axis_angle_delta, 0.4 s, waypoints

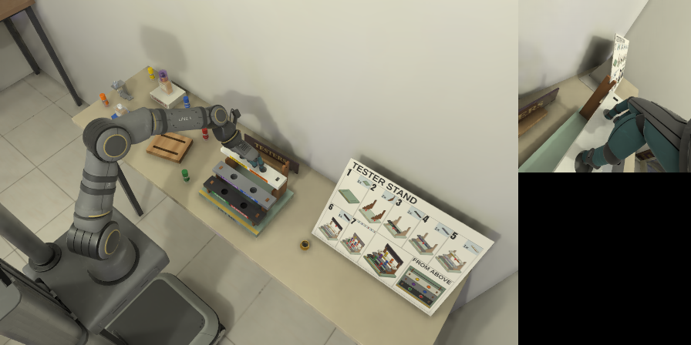R 549 -117 156, 17 1 -99, 1 -100 0, 37, tips 13 6 105, 13 73 106, 5 38 53. Base. Camera 0 -592 1171, 44 36 -83, 64 -77 0

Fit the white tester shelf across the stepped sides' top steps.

position: 0.2 0.1 -1.0; rotation: -0.25 0.35 0.90 0.9; gripper: 2.2; thumb: 0.1 2.1 -0.2; index: 0.1 -2.0 -0.2; middle: 0.0 0.0 0.0
base: 0.0 0.0 0.0
